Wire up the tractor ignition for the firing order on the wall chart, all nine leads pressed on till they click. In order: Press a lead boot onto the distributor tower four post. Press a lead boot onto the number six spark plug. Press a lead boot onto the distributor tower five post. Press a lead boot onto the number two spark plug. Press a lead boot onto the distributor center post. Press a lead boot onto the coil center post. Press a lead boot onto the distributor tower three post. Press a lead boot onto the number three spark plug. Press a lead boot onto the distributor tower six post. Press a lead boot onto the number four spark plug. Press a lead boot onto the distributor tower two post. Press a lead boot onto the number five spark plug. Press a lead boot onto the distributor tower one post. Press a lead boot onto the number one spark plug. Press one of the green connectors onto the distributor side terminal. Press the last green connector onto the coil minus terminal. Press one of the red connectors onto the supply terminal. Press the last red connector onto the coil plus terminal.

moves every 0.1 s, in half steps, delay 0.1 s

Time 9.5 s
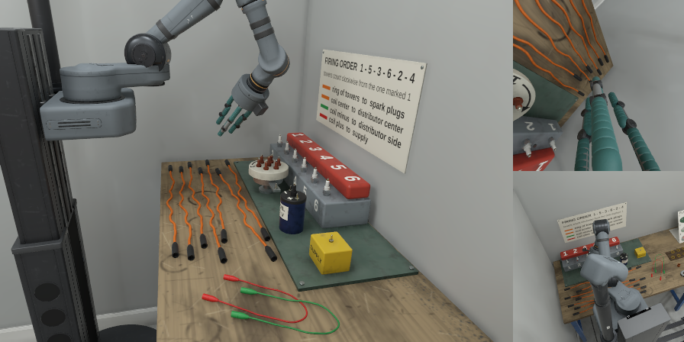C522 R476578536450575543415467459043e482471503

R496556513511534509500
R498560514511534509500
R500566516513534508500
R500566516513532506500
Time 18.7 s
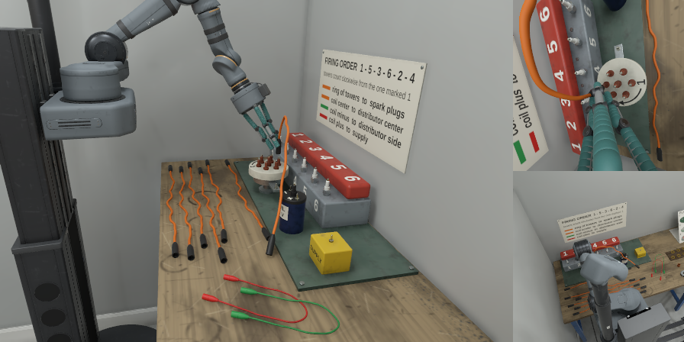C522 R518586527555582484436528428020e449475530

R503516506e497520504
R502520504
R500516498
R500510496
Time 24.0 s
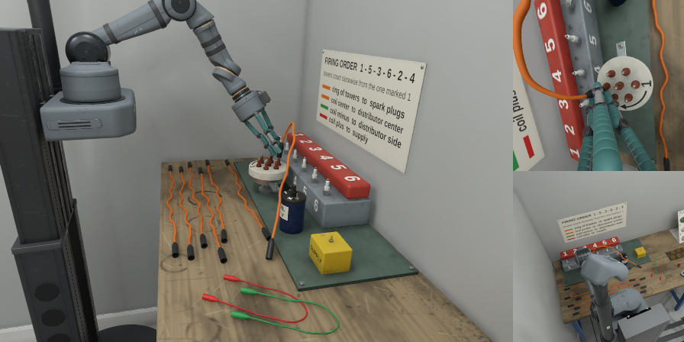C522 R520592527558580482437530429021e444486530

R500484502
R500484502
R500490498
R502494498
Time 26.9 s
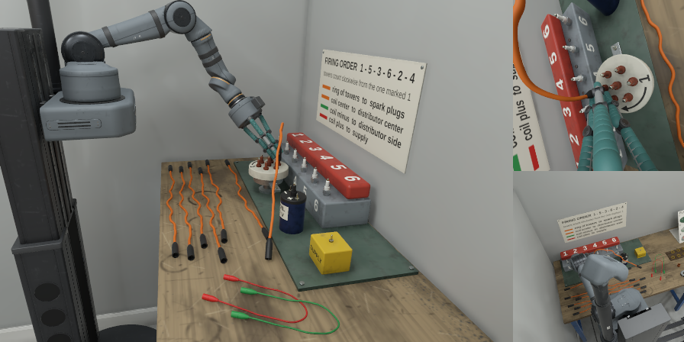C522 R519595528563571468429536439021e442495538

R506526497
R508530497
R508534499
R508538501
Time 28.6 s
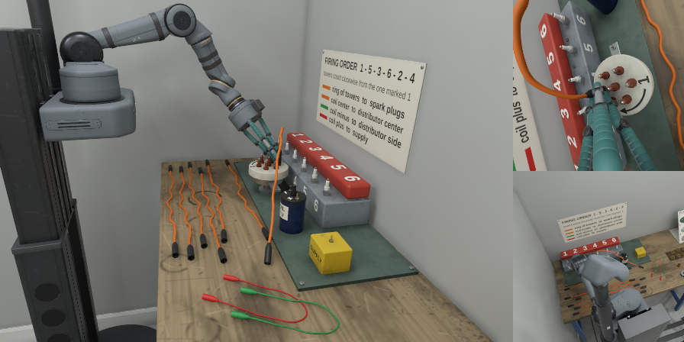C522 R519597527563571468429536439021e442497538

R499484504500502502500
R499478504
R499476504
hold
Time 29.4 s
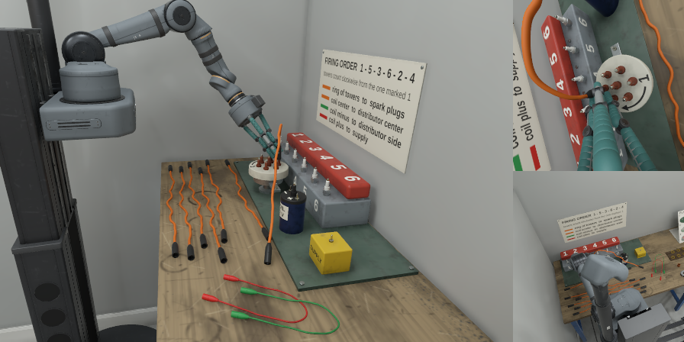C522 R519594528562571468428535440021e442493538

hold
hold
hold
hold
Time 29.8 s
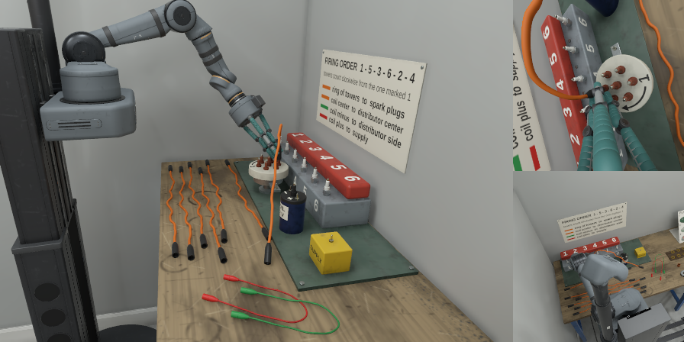C522 R519594528562571468428535440021e442493538

R500504502500492500500
R500508500500486500500
R498510500500482500500
R500512500500484500500
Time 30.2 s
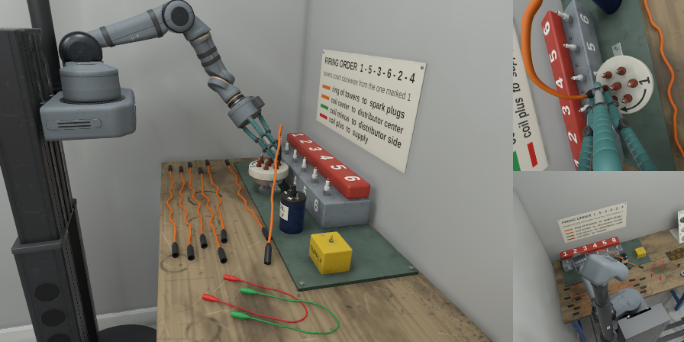C522 R519594527564571471432535435021e441494536

R500512502500490500500
R500514502e506504499
hold
hold
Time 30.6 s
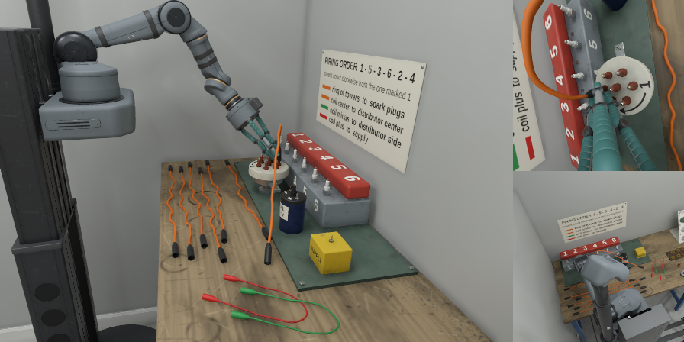C522 R519595527567570475437536431021e439495534

hold
hold
hold
R500504502500498502510
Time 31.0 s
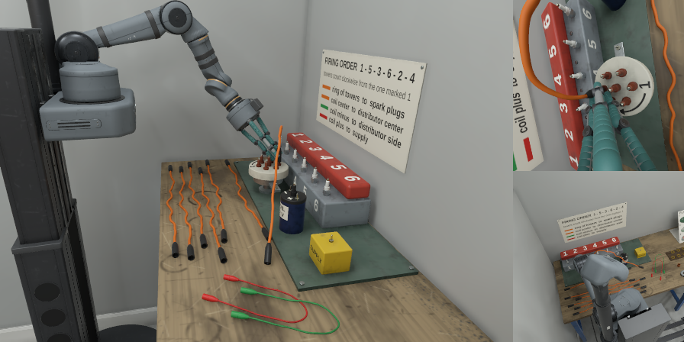C522 R519596527566571475436535431021e440495534

R500500502502500504509
R502488500506500515500
R504478500510500529500
R508474497512500533500
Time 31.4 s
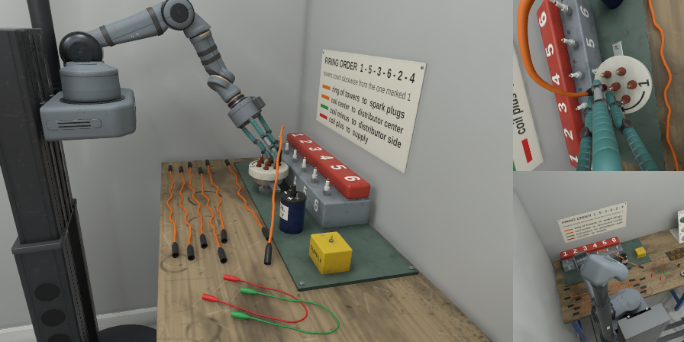C522 R519594527561576477434532432030e441492533

R510478497514500531500
R505486495508500519500
R501494496
hold
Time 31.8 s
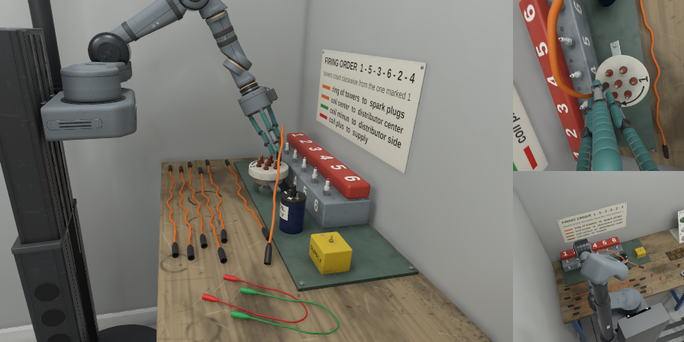C522 R520591527547587482429525434030e453478531

R498498500500500500479
hold
hold
hold
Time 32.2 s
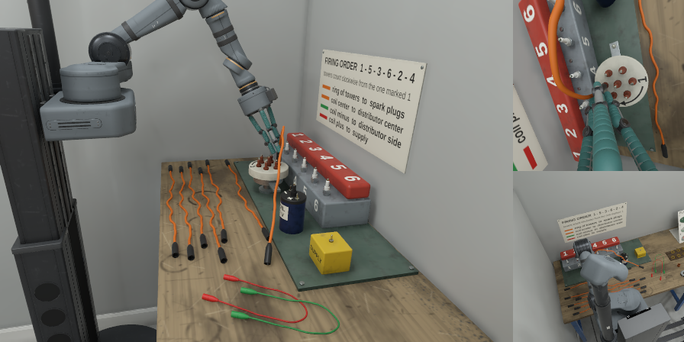C522 R520590527547587482429525434019e454478531

hold
hold
hold
hold
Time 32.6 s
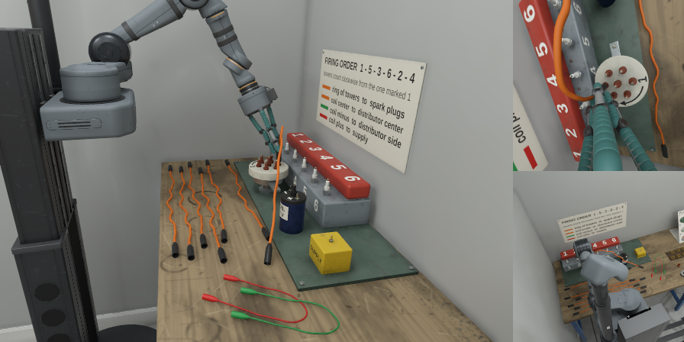C522 R520590527547587482429525434017e454478531

hold
R500508500
R502516500
R504522500
R504526500
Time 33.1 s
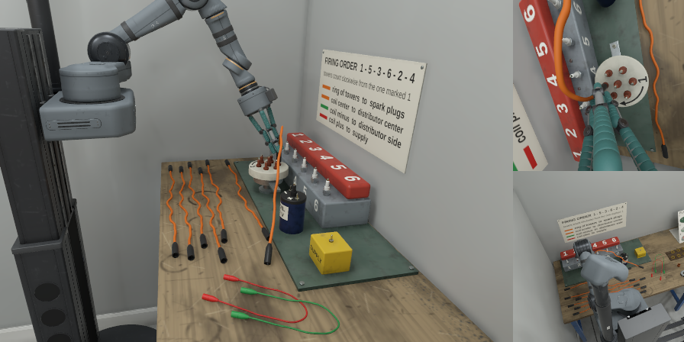C522 R520590527547586482429525434017e454478531

R504532500
R502534502
R500530500
R502530498500500504500
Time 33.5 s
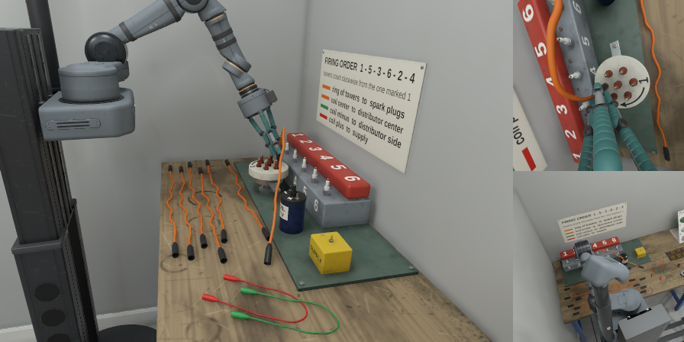C522 R520592527548586482429526434017e454480531

hold
R504528500
R502524500
R500518500
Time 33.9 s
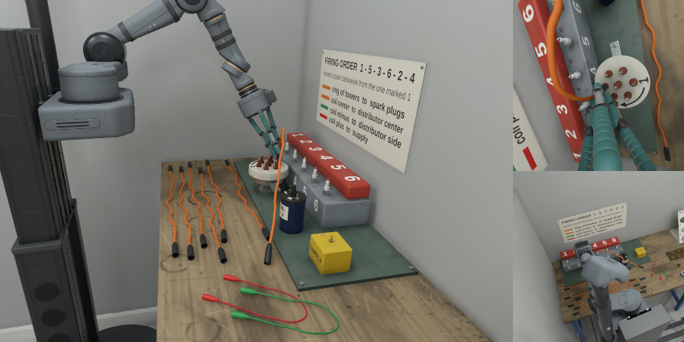C522 R520592527548586483429526434017e453480531

R498512502
R498508502
R496506502
hold
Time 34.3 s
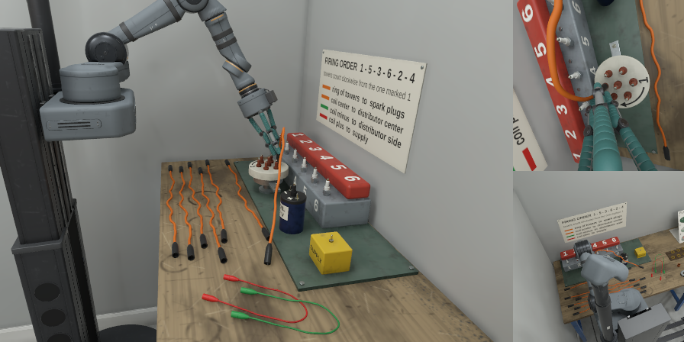C522 R520592527547586482429526434017e453480531

hold
R496506502500498502512
hold
hold
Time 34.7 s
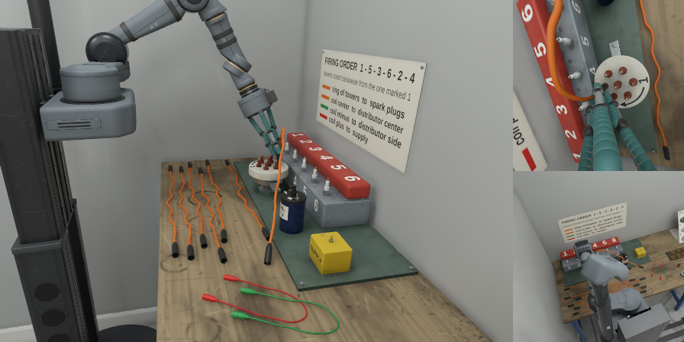C522 R520592527547586482429526434017e453480531

hold
R496490500
R486470504
R472446505501494506500
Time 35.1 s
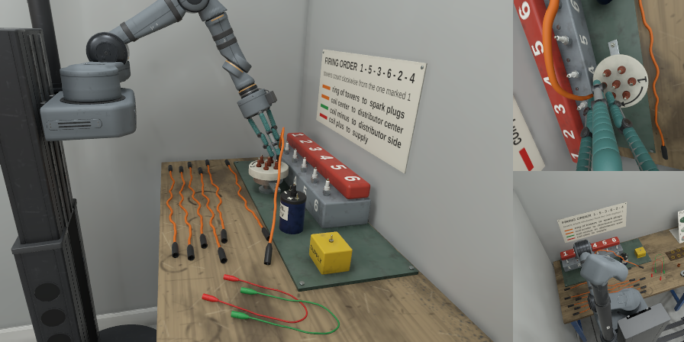C522 R520592527547587483429525434029e453479531

R460424503504484516500
R461422491505478522500
R468438472503476522500
R475456459503474522514e511440428
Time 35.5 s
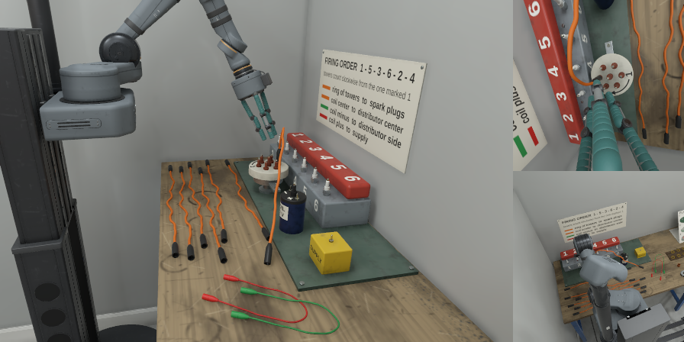C522 R512577528541590489434521427029e450462526

R479476442501472524500
R485492431497468525500
R493506426495466525500
R497512430495468523500
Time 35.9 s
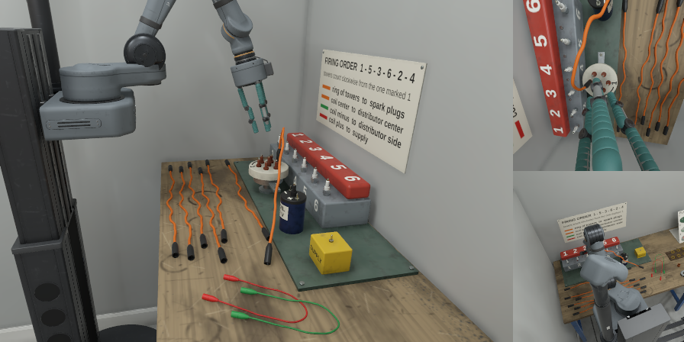C522 R508570516528596494448510415042e454452511

R498514436493468521500
R499512440490466519500
R501514441488466518500
R505516443488466518500
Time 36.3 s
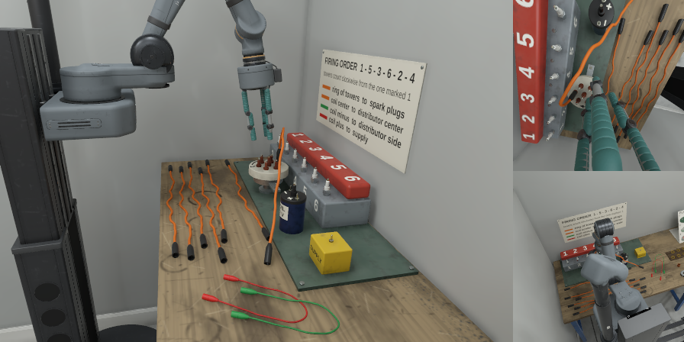C522 R508573504516599494467500406043e462453499

R503516445488466518500
R503514445488466516500
R504516447488466516500
R504518447488468518500
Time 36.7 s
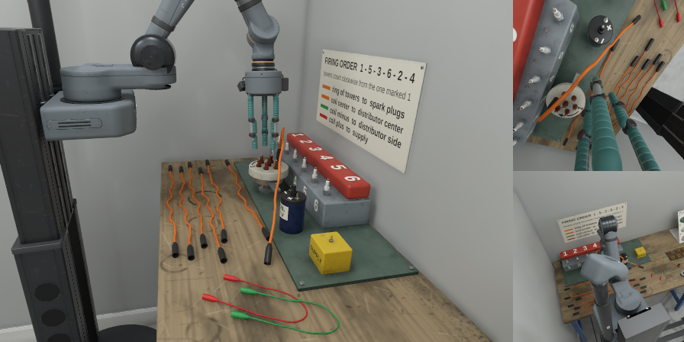C522 R508576490505599487495487401043e470456494

R506518447488468520500
R506518449488468520500
R506520449488468520500
R506520447488468518500
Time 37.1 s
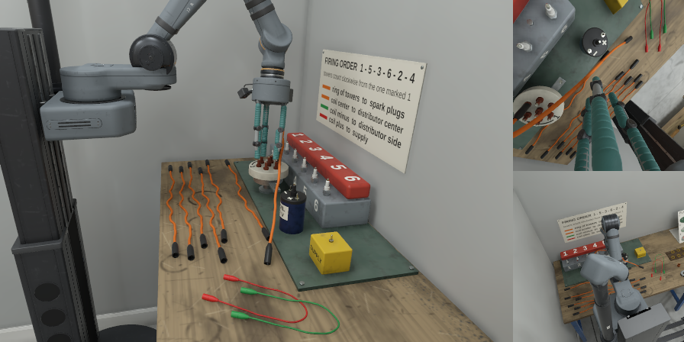C522 R509580479495597478522480404043e478461490

R506522447488468518500
R505526445488468518500
R507530441488468518500
R508532435486468516500
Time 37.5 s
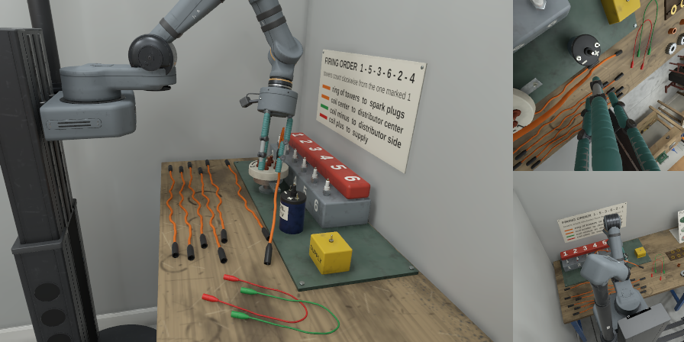C522 R511585467488594468547477415043e487467487

R509538426486466514500
R510546420487466510500
R508552414489468507500
R508556416491470505500
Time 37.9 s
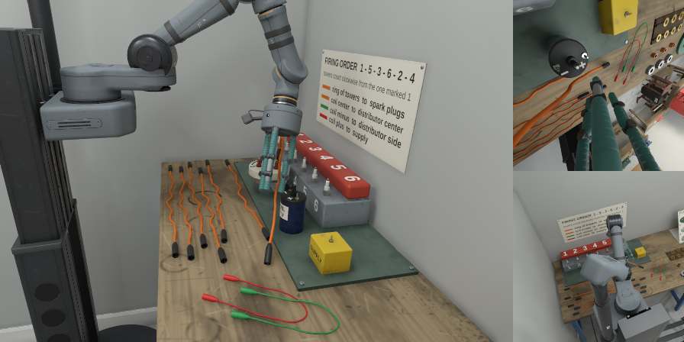C522 R513594452487589456569476431043e495476483

R506558437494478503500
R503556461498488498500
R502546484498494498500
R501534496
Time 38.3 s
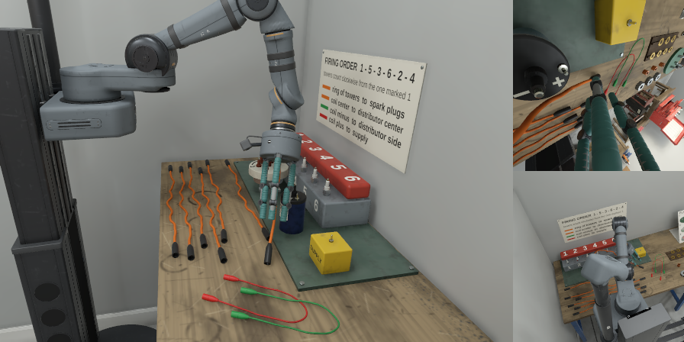C522 R514606437492586450579475444043e501486475

R502518502
hold
hold
hold
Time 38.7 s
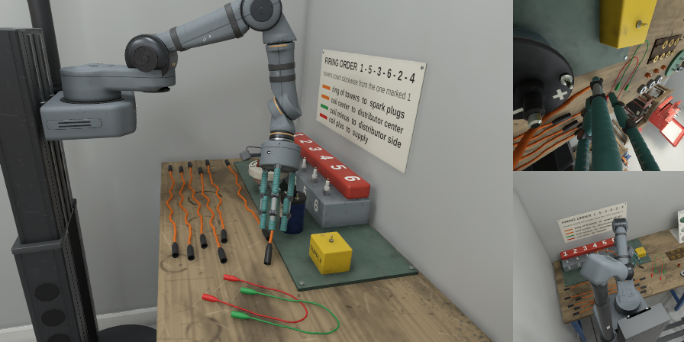C522 R514611437492586449580475446043e503491475

R496510486502500498490
R492522471
R489530463
R494532467
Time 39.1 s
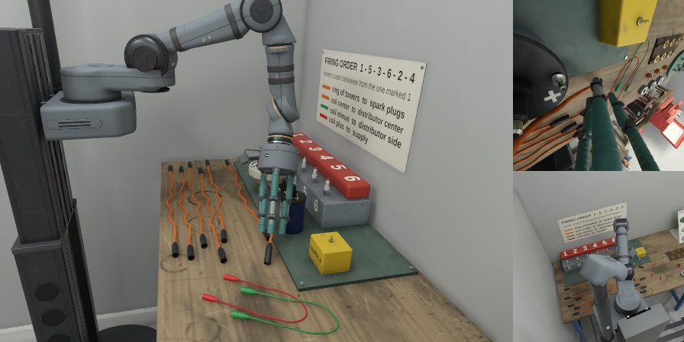C522 R513613434493586450580475445038e503492472

R494534470500498498500
R495536476
R496530484
R499522490
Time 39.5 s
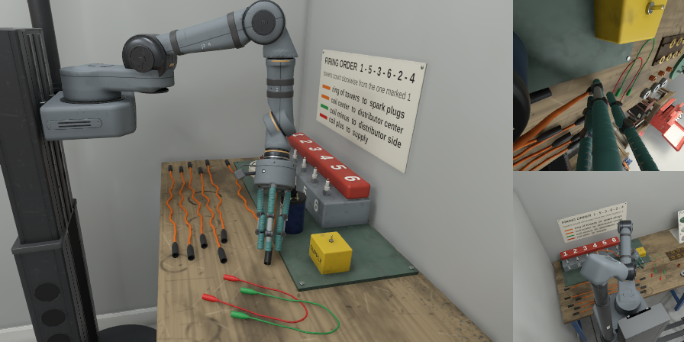C522 R512620428494586450580474446033e505499465

R500512496502500500500
hold
hold
R500500500500500500477
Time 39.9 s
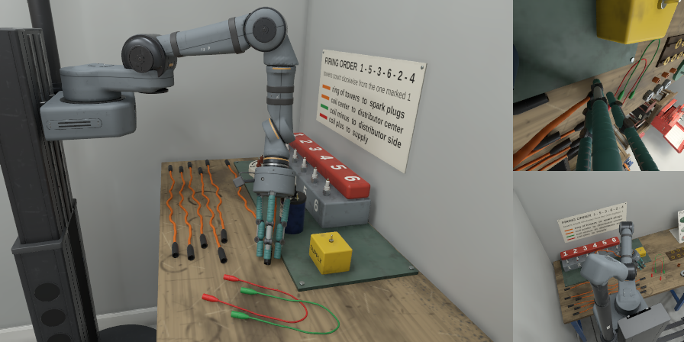C522 R512623426494587451580474446033e506501464

R500500500
hold
hold
hold
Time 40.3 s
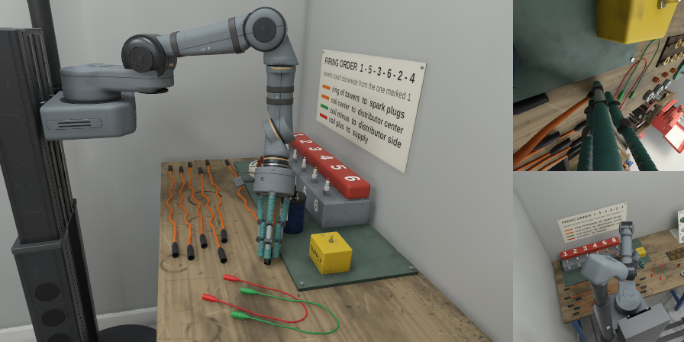C522 R512623426494587451580474446025e506501464

hold
hold
hold
hold
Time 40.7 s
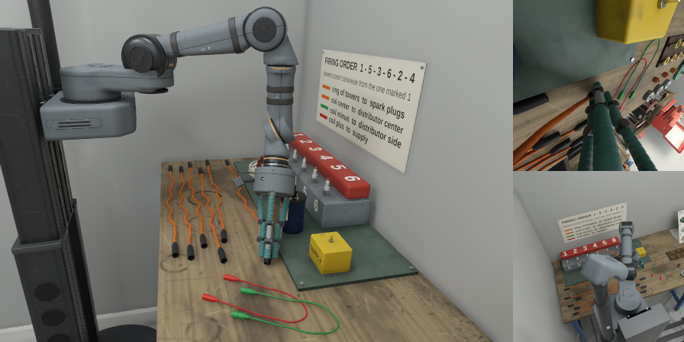C522 R512623426494587451580474446020e506501464

hold
R500478500
R502456502
R515434508510500499500
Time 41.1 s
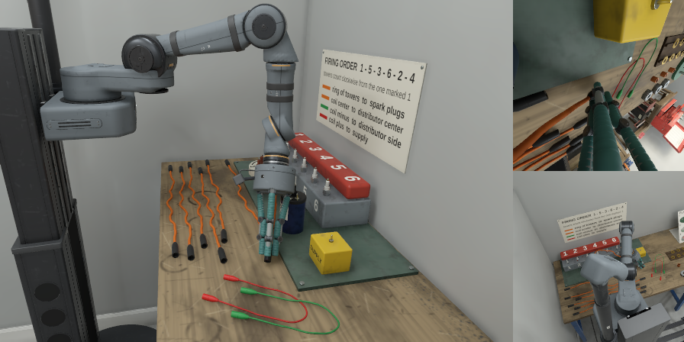C522 R512620426494587451580474446020e505500464

R530422514518500498500
R546418529522500495500
R554424544522500495500
R558434559521500493500
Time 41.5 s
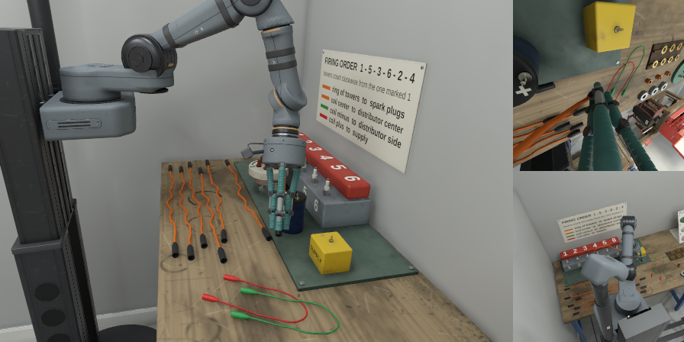C522 R519604431497592461579479443020e499484463

R559440567521500493500
R554448564527500493500
R545458557533500494500
R536470546538500495500
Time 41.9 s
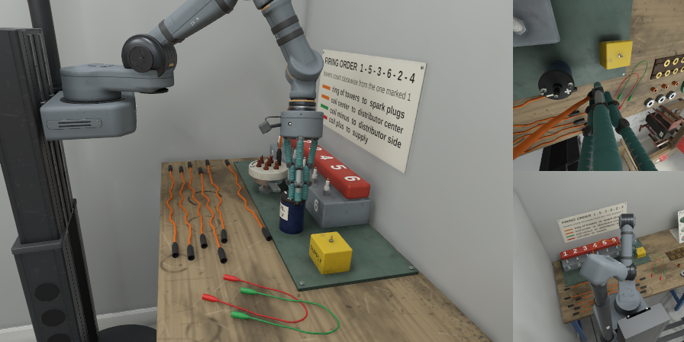C522 R530591444501597478578485440020e493474465

R531476539540498495500
R528480535540498495500
R526480535540500497500
R526482535540500497500
